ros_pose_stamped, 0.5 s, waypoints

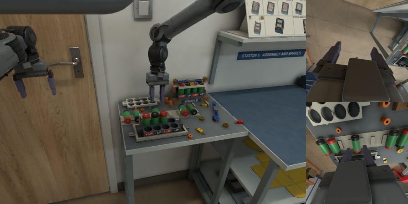R 396 -334 92, -10 3 -99, -1 -100 -2, 37. L 419 146 174, 0 0 -100, 0 -100 0, 94. Base. Camera -325 -77 507, 83 -27 -49, -30 -95 2
right_pose: {position: {x: 0.3957, y: -0.3339, z: 0.0921}, orientation: {x: -0.999, y: 0.006, z: 0.053, w: 0.013}}
right_gripper: {position: 0.0370}
left_pose: {position: {x: 0.4188, y: 0.1460, z: 0.1738}, orientation: {x: -1.000, y: 0.000, z: -0.001, w: 0.001}}
left_gripper: {position: 0.0940}
base: {forward: 0.0000, left: 0.0000, turn_left: 0.000}

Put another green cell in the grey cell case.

right_pose: {position: {x: 0.4086, y: -0.3299, z: 0.0518}, orientation: {x: -0.990, y: 0.041, z: 0.137, w: 0.004}}
left_pose: {position: {x: 0.4185, y: 0.1460, z: 0.1737}, orientation: {x: -1.000, y: 0.000, z: 0.000, w: 0.000}}
base: {forward: -0.0002, left: -0.0002, turn_left: 0.000}
